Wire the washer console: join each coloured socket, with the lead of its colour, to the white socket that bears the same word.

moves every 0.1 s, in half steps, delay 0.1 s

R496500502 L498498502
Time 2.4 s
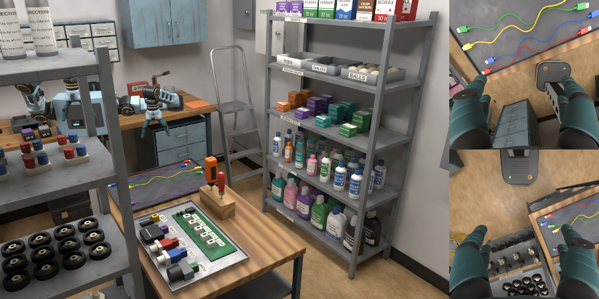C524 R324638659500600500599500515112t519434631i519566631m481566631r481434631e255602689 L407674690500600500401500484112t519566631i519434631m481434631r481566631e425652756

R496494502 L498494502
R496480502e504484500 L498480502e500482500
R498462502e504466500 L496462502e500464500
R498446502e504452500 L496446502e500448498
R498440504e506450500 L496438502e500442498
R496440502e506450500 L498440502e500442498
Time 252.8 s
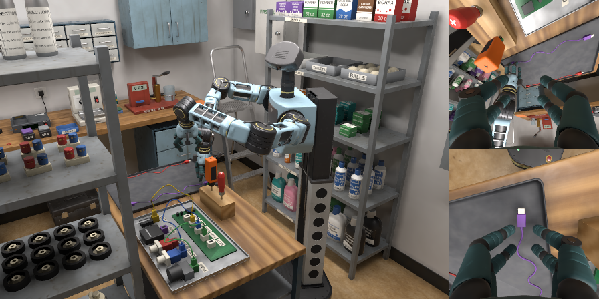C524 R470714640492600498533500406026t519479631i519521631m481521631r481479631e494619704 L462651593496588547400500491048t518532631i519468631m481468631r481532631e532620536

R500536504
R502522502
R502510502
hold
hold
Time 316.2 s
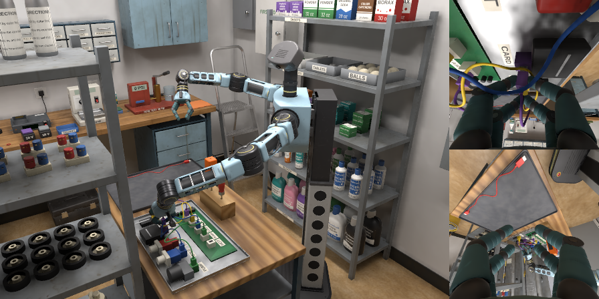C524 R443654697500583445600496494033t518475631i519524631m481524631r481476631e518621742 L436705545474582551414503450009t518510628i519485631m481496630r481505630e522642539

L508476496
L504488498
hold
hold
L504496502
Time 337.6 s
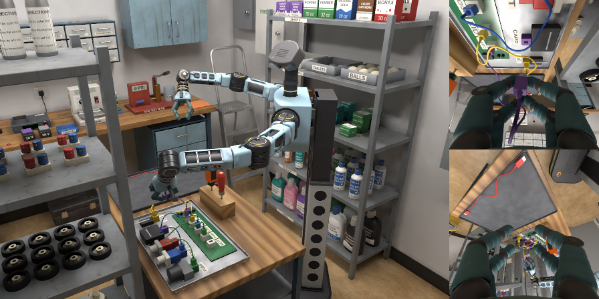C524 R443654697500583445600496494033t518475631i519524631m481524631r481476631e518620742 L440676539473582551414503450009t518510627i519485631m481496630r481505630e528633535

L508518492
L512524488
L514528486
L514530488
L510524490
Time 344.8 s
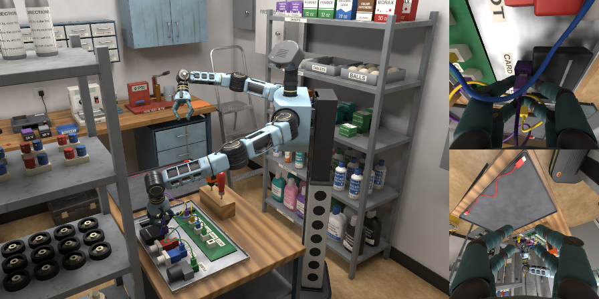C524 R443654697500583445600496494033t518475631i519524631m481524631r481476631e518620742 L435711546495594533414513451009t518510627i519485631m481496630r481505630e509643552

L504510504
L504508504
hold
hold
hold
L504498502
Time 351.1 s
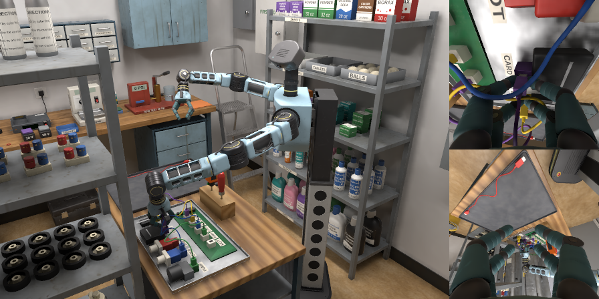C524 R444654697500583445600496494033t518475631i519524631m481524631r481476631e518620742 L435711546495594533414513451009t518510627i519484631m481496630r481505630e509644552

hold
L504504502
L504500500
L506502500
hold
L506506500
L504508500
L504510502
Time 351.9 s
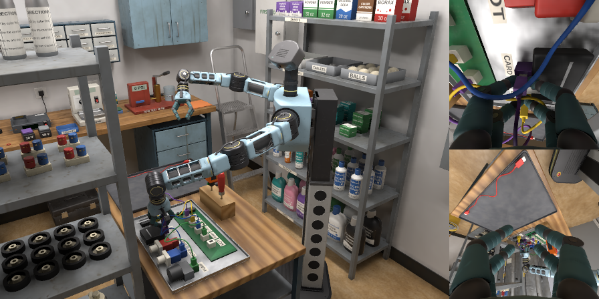C524 R443654697500583445600496494033t518475631i519524631m481524631r481476631e518620742 L435711546495594533414513451009t518510627i519484631m481496630r481505630e509644552

hold
hold
Lt501470479i500550453r500457453
Lt501477487i500543468m500536467r500465469
Lt500494499i500520491m500511491r500489492
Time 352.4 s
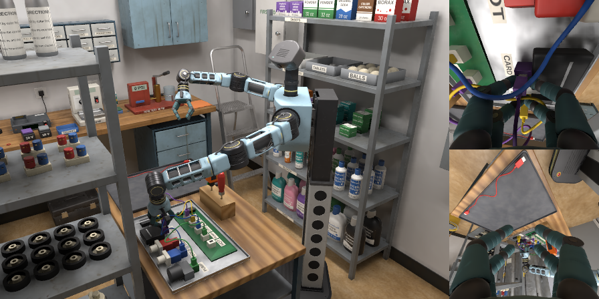C524 R444654697500583445600496494033t518475631i519524631m481524631r481476631e518620742 L435711546495594533414513451009t518509627i519484631m481496630r481505630e509644552

Lt500508503i500500499m500488500r500511500
Lt500510504i500497500m500486501r500514501
Lt500512505
Lt500513505
Lt501515505r500505501
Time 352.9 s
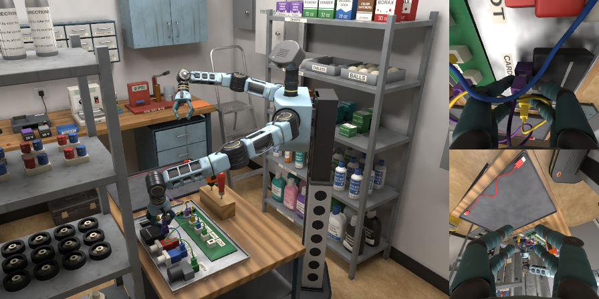C524 R444654698500583445600496494033t518475631i519524631m481524631r481476631e518620742 L435711546495594533414513451015t518511628i519480632m481484631r481516630e509644552

Lt501516506i500501499r500504501
Lt501517506
Lt501518506r500502501
Lt500519506
Lt500520505i500501500
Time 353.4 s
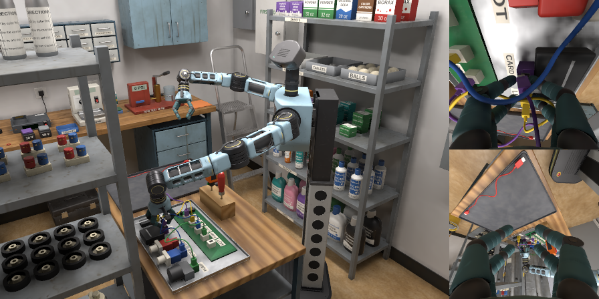C524 R444654698500583445600496494033t518475631i519524631m481524631r481476631e518620742 L436711546495594532414513450017t519514630i519481631m481482631r481520631e509644552

Lt500520505
Lt500521504r500499500
Lt500522504
hold
Lt500522504
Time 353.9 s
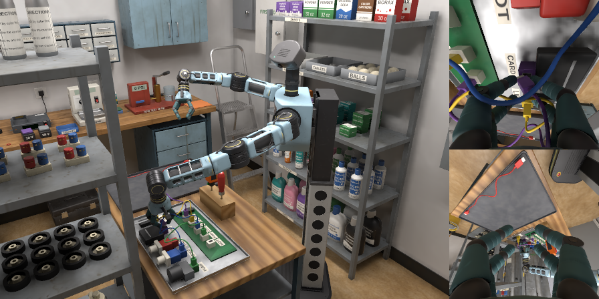C524 R444654698500583445600496494033t518475631i519524631m481524631r481476631e518621742 L436710546495595532414512450018t519515630i519482631m481482631r481520632e509644552

Lt500522504r500499500
Lt500522504
Lt500522504
Lt501522504
Lt501522503
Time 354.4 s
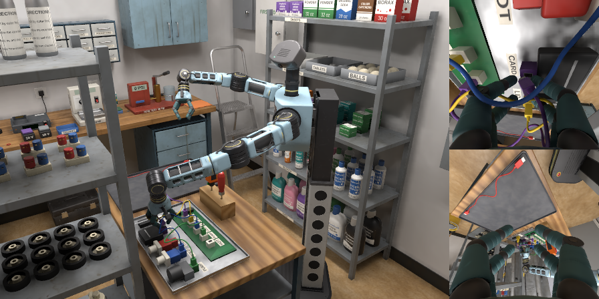C524 R444654698500583445600496494033t518475631i519524631m481524631r481476631e518621741 L436710546495595532414512450020t518518631i519482631m481482631r481519631e509643552

Lt501522503
hold
L500518498t500521503
hold
hold
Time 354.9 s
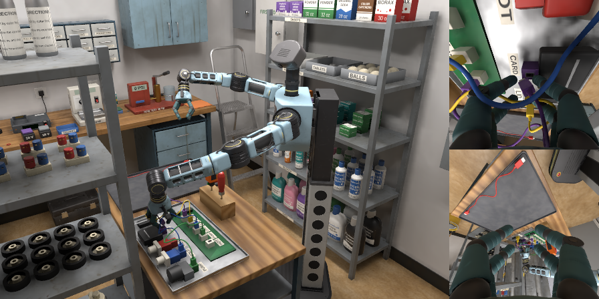C524 R444654698500583445600496494033t518475631i519524631m481524631r481476631e518621741 L436710546495595532414512450023t519520631i519482631m481482631r481519631e509643552

hold
Lt500519503
Lt500518503
hold
Lt500517503
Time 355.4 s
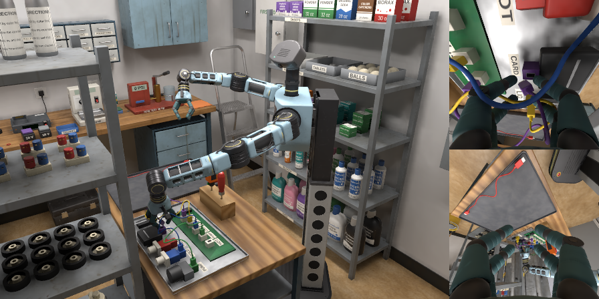C524 R444654698500583445600496494033t518475631i519524631m481524631r481476631e518621741 L436710546495595532414512450024t518521631i519482631m481482631r481519631e509643552

Lt500516503
hold
Lt501515503
Lt501514503
hold
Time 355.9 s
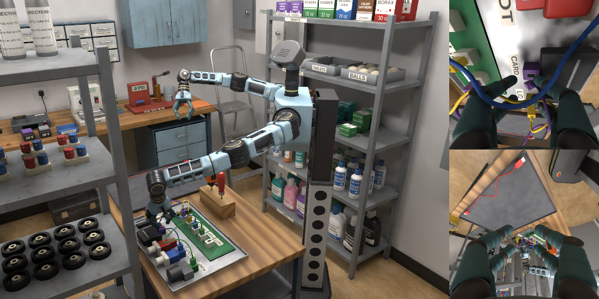C524 R444654698500583445600496494033t518475631i519524631m481524631r481476631e518621741 L435710546494595532414511450024t518522632i519482631m481482631r481519632e509643552

Lt501513503
Lt501512503
Lt501511503
hold
L504518502t500503501m500501500r500498499
L510510504502502500500t500486495i500519493m500520492r500479491e512492482
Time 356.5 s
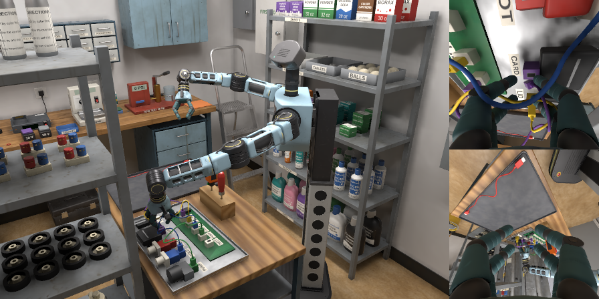C524 R444654698500583445600496494033t518475631i519524631m481524631r481476631e518620742 L435710546494595532414511450024t519522632i519482631m481482631r481519632e509643552

L516500508502502502500t500474488i500534482m500535481r500464480
L518494510500500506500t500469484i500539474m500539473r500461473
L516482508498500510500t500481490i500523485m500526483r500474483
L514480506494500514500t500489496i500513494m500518490r500482491
L508482504494500514500t500495499i500504499m500510496r500490496
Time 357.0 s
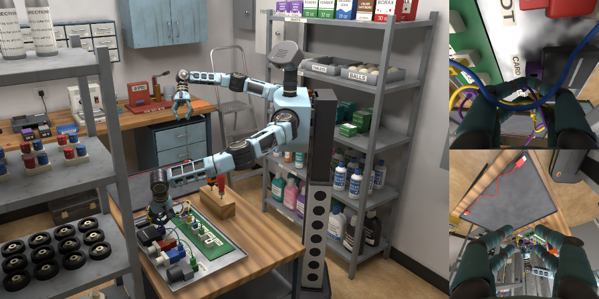C524 R443654697500583445600496494033t518475631i519524631m481524631r481476631e518620742 L437710546490595530413507451000t519508627i519499624m481495627r481505626e516640544

Lt500501501i500497502m500502500r500499500
Lt500503502i500493504m500498502r500503502
hold
hold
Li500498501r500500501
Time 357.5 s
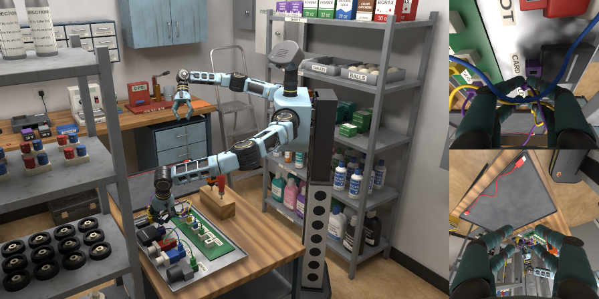C524 R443654697500583445600496494033t518475631i519524631m481524631r481476631e518620742 L437708547485595528413501450002t519511629i519493628m481492629r481507629e520638541

hold
Li500499500
Li500498501m500499501r500501501
L502498502498500500500
L504494502t500501501
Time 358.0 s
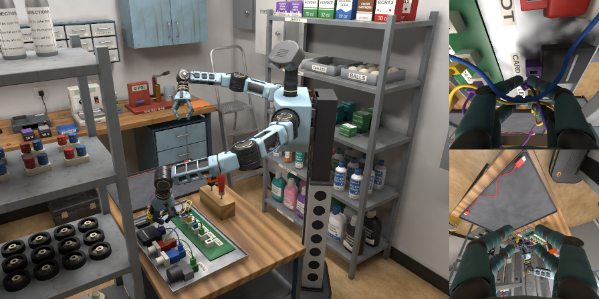C524 R443654697500583445600496494033t518475631i519524631m481524631r481476631e518620742 L437708547485595528413501450005t519511630i519491630m481491630r481508630e520638541

L504486500m500499500r500501500
L504478496
L504470490
L506472484t500499500
L508478474
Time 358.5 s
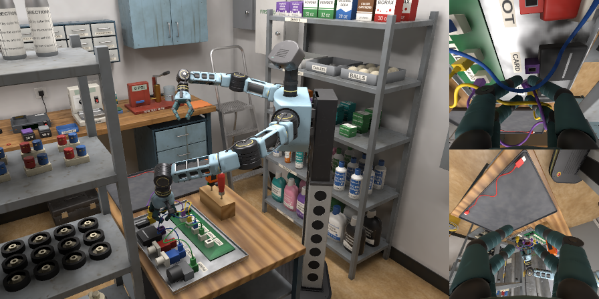C524 R443654697500583445600496494033t518475631i519524631m481524631r481476631e518620742 L437704545485595527413501450007t519513631i519490630m481490630r481509630e520637540

L508484468
L508488464
L508492464
L508496468t500505501i500493501m500493501r500508501
L508498474
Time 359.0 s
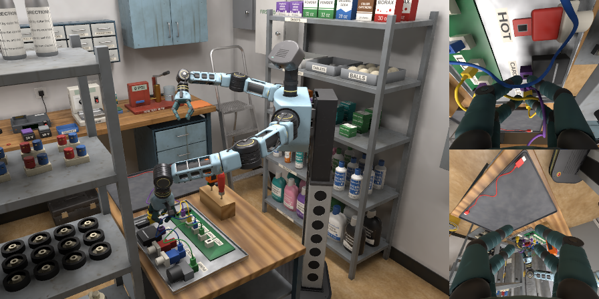C524 R443654697500583445600496494033t518475631i519524631m481524631r481476631e518620742 L438702538486595527413501450006t519512631i519490630m481490630r481509630e521637540

L506500482r500508501
L504500490t500502500r500506500
hold
L504500500m500499500
hold
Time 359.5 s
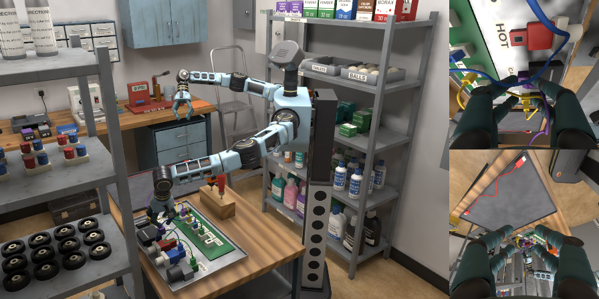C524 R443654697500583445600496494033t518475631i519524631m481524631r481476631e518620742 L439702534486595527413501451018t519517631i519483631m481484631r481519631e520637540

hold
Lr500499500
hold
hold
L504498504
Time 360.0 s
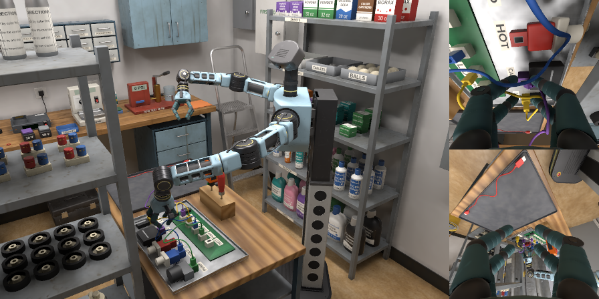C524 R443654697500583445600496494033t518475631i519524631m481524631r481476631e518620742 L439702534486595527413501451018t519517631i519483631m481483631r481519631e520637540

L506500508r500499500
L506504512
L504508512t500501500i500499500m500499500r500500501
L500508510t500511500i500489500m500489500r500512501
L498508510r500514500
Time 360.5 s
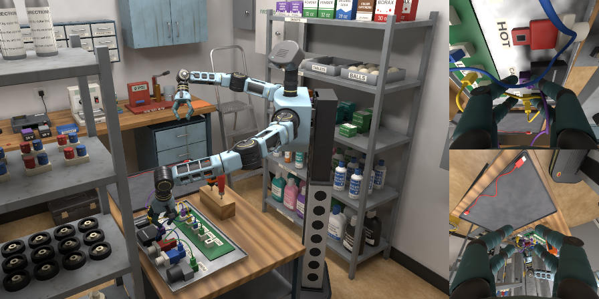C524 R443654697500583445600496494033t518475631i519524631m481524631r481476631e518620742 L439703535486595527413501450018t519517631i519483631m481483631r481517631e521637540

L496506510r500515500
L494504510r500510499
L494504512r500503500
L494502512r500497500
L496502510
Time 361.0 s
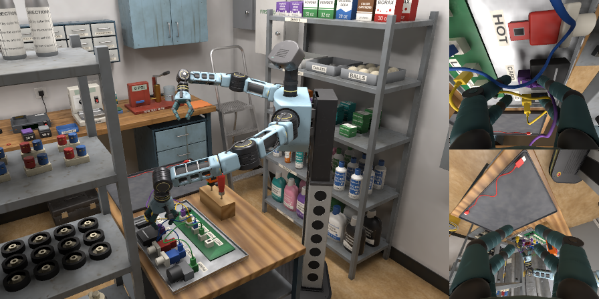C524 R443654697500583445600496494033t518475631i519524631m481524631r481476631e518620742 L437705538486595527413501450040t519528631i519472631m481472631r481533631e519638541

Lr500496500
L502498504
hold
hold
Lt500498500i500502500m500502500r500498500
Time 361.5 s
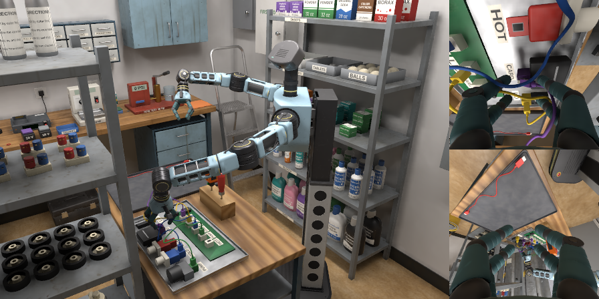C524 R443654697500583445600496494033t518475631i519524631m481524631r481476631e518620742 L437705538486595527413501450040t519528631i519472631m481472631r481528631e518638542

L506496502t500494500i500506500m500505500r500495500
L508492500r500495500
L510486498t500494500i500506500m500506500r500494500
L510482496t500494500i500506500m500505500r500495500
L512480494t500494500i500506500m500505500r500495500
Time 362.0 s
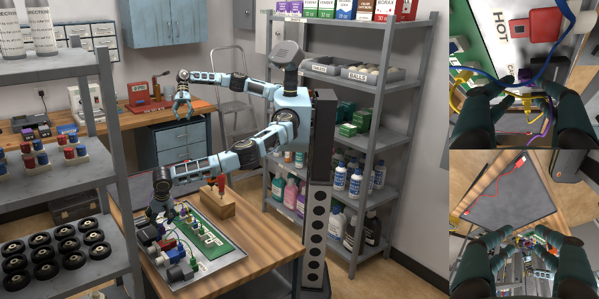C524 R443654697500583445600496494033t518475631i519524631m481524631r481476631e518620742 L438704538485595527413501450027t519521631i519478631m481478631r481522631e519638541

L512478492t500494500i500506500m500505500r500495500
L514474492t500494500i500506500m500505500r500495500
L512472492t500494500i500506500m500505500r500495500
L512470494t500494500i500506500m500505500r500495500
L512468496t500494500i500506500m500505500r500495500
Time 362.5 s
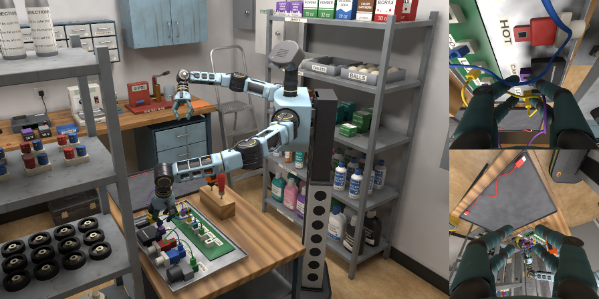C524 R443654697500583445600496494033t518475631i519524631m481524631r481476631e518620742 L440699536485595527413501450010t519512631i519486631m481484631r481515631e522636539

L510462498t500494500i500506500m500505500r500495500
L510456498t500494500i500506500m500505500r500495500
L510450502t500494500i500506500m500505500r500495500
L510446508t500494500i500506500m500505500r500494500
L508440512t500495499i500508499m500505500r500494500
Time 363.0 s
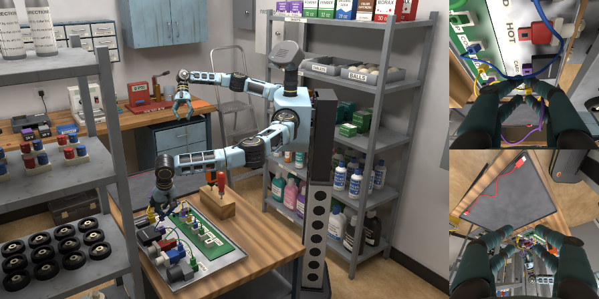C524 R443654697500583445600496494033t518475631i519524631m481524631r481476631e518620742 L441690535485595527413501450000t519505632i519492632m481491631r481508631e524634537

L508436516m500505500r500494500
L508436522m500506499r500494499
L508440526t500495498i500507497m500504499r500497499
L508448528t500491496i500514494m500509495r500490495
L508460526t500487493i500520490m500515492r500484492
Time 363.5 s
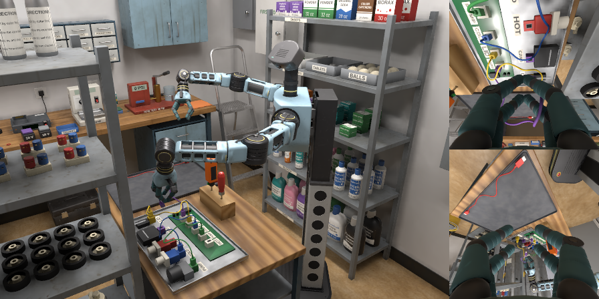C524 R443654697500583445600496494033t518475631i519524631m481524631r481476631e518620742 L442677539485595527413501450000t519505633i519493634m481493632r481506633e526631536

L506476518t500485492i500523488m500519490r500481490
hold
Lr500482490
hold
hold
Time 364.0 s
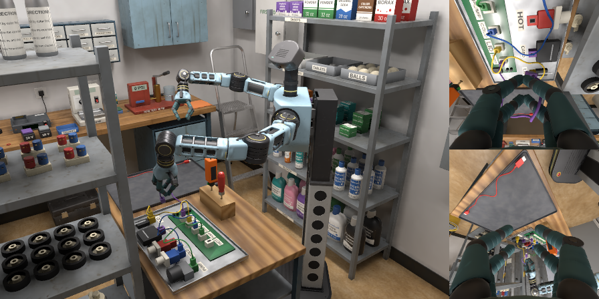C524 R443654697500583445600496494033t518475631i519524631m481524631r481476631e518620742 L443673542486595527413501450000t519503632i519493633m481494632r481505632e527630536

hold
hold
hold
L502498502
hold
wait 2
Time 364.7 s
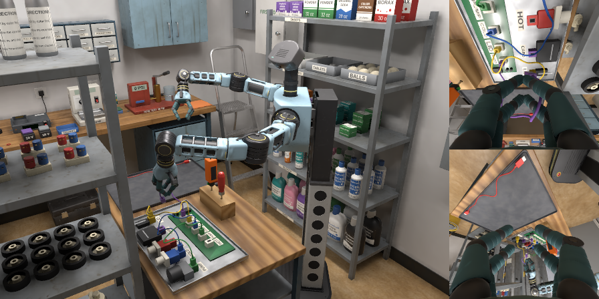C524 R443654697500583445600496494033t518475631i519524631m481524631r481476631e518620742 L443673542486595527413501450000t519503632i519493633m481494632r481505632e527630536

R504504492498500500500t500501500i500499500m500499500r500501500 L502496510500506500500
R506508478494500502500 L502494518500512500500
R506518460490500502500 L500492534500520502500
R506524444486500502500 L498490548500528502500e478488514
R508530432484500502500 L496488558500536502500
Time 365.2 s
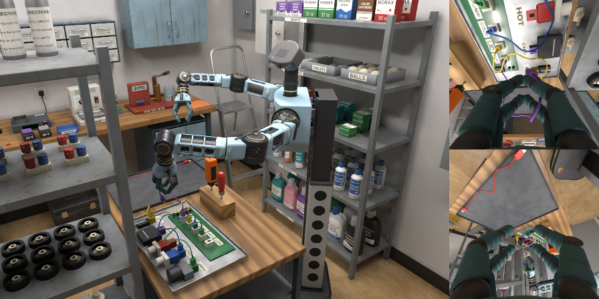C524 R444656693500582443600496494031t518476631i519524631m481523631r481477631e518622743 L443673544487595528410501456000t519503632i519493633m481494632r481505632e526629536

R508532424482500504500 L496486564500540500500
R508532422480502504500 L498488566498542500500
R508534422480502504500 L500490568498542500500
R508532422480502502500 L506496566498540502500
R508534422480500504500 L508498566500540502500
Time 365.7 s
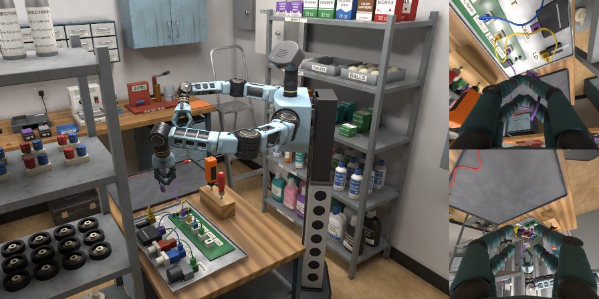C524 R445664674498573431600497494031t518476631i519524631m481523631r481477631e517628742 L441670560497595530401500488000t519503632i519493633m481494632r481505632e520627540

R508534422480500504500 L510500566498540500500
R508534422480500504500 L512502568498540500500
R508532422480502504500 L514504568498540500500
R508532422480502504500 L514504568498540500500
R510534422480502504500 L512504566498538500500
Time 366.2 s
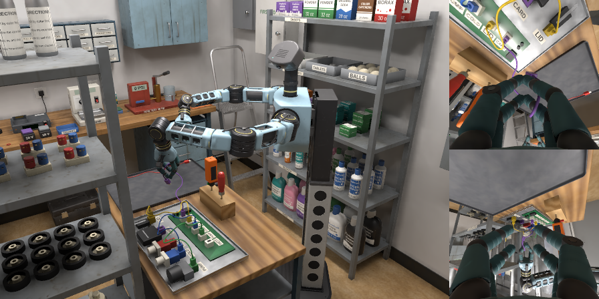C524 R446671656496561421600499494031t518476631i519524631m481523631r481477631e515636738 L443671574505596528402500519000t519503632i519493633m481494632r481505632e516627544

R508534422480500504500 L512506562498536500500
R508532424482500502500 L512506558498532502500
R506530430484500502500 L510508554498530502500
R506524444486502502500 L510508552498528502500
R506516462490502502500 L510508552498526500500
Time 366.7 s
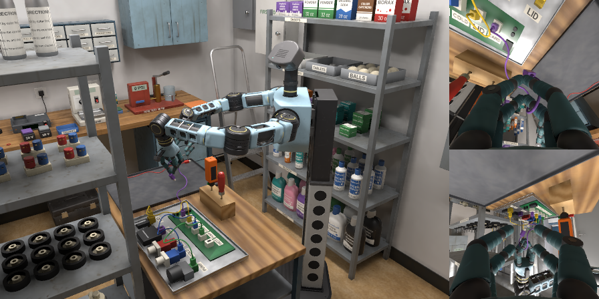C524 R447678638495550413600499494031t518476631i519524631m481523631r481477631e513645730 L445673587512596524410500544000t519503632i519493633m481494632r481505632e512627548

R504508482494502502500 L510508550500524500500
R504502494 L508506546500522500500
L508504536500518502500
L506502524500514502500
L504502514
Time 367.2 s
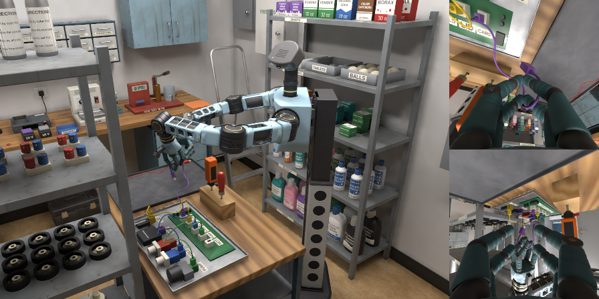C524 R447680635494547412600500493031t518476631i519524631m481523631r481477631e513648728 L446675597515597521420500559000t519503632i519493633m481494632r481505632e508627553

L504500506
hold
hold
hold
hold
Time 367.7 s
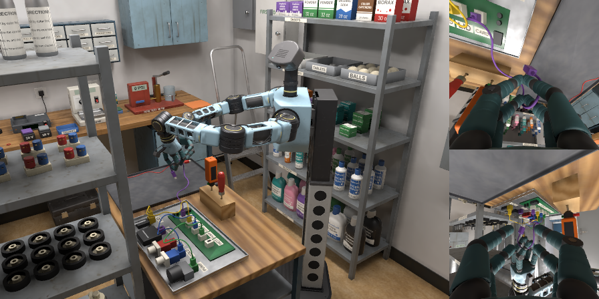C524 R447680635494547412600500493031t518476631i519524631m481523631r481477631e513648728 L447675598516597521421500561000t519503632i519493633m481494632r481505632e507628553

R502498502
R502496502
hold
hold
hold
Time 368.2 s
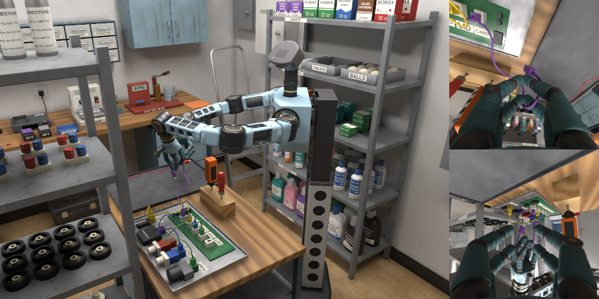C524 R447680635494547412600500493031t518476631i519524631m481523631r481477631e513648728 L447675598516597521421500561000t519503632i519493633m481494632r481505632e507628553

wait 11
R506502498496502500500t500499500i500502500m500502500r500498500 L504498504500504500500
R510504492492504498500 L508496504502510502500
R514510484486508496500 L512494504506520504500
R520514476480510494500t500499500 L516494504508526506500
R524518468474512494500 L520494504510532506500
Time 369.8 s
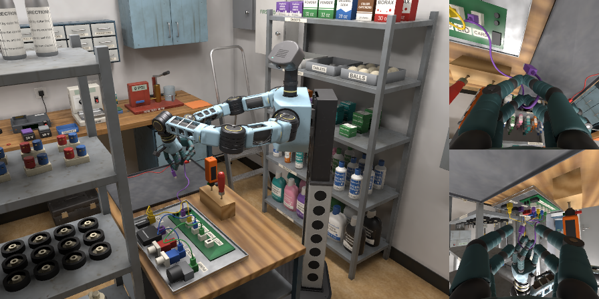C524 R448681632492542410599498490034t518476631i519525631m481525631r481475631e514650728 L448675598516596522426497567000t519503632i519493633m481494632r481505632e508628553

R526520464470514492500 L520492504512536508500
R526522462470514492500 L520492504512538508500e508500490
R526522464470516492500 L520492506512538508500e510496490
R524520466472516492500 L522492506512538508500
R524518470474514492500 L522492506512538508500
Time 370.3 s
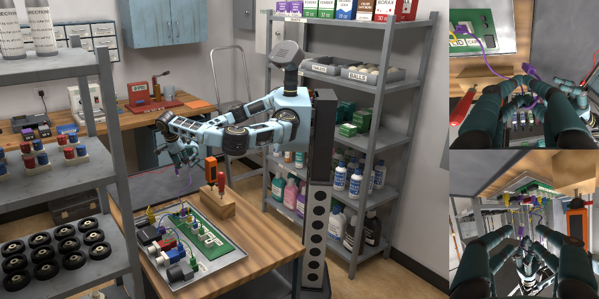C524 R453686624484522404597488481034t518475631i519525631m481525631r481475631e518662728 L452674599517595526448487584000t519503632i519493633m481494632r481505632e510628550

R518514476480510494500 L520492504512536508500
R514508484484508496500 L518492504512532506500
R508504492 L514494504508526504500
L510496504506518502500
R504500500 L508496504502510502500
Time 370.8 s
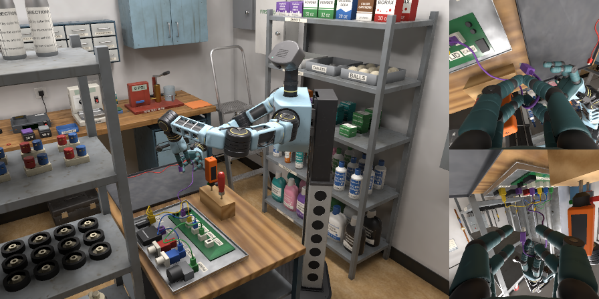C524 R456688619478510403595482476034t518475631i519525631m481525631r481475631e523672725 L455672600519594529472477593000t519503632i519493633m481494632r481505632e512628548

hold
hold
hold
hold
hold
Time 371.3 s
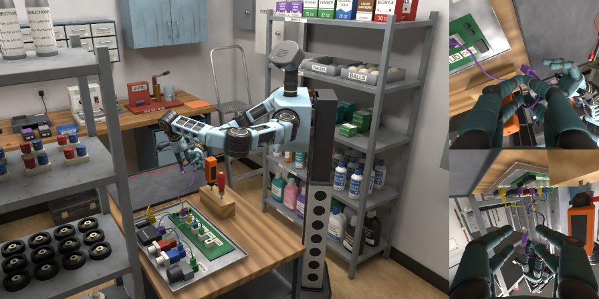C524 R456688619478510403595482476034t518475631i519525631m481525631r481475631e523672725 L456672600519594529474476594000t519503632i519493633m481494632r481505632e512629548

R500498494496498502500t500503499i500496499m500496499r500503499
R498498486492496502500t500509497i500487496m500487496r500513496
R494500474486494504500t500504499i500494499m500494499r500506499
R492502464482494504500t500510498i500486496m500486496r500515496
R490504458480494504500t500497502i500504502m500505502r500495502
